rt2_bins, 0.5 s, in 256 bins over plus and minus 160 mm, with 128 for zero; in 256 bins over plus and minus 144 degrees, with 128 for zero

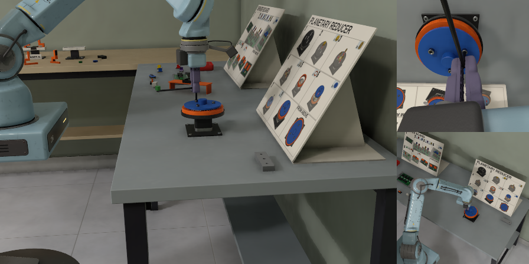R 558 -100 107, 0 0 -100, -22 98 0, 3. Camera 469 -1267 349, 8 95 -29, 100 -9 -2

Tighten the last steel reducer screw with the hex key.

0 127 130 128 128 128 88 255
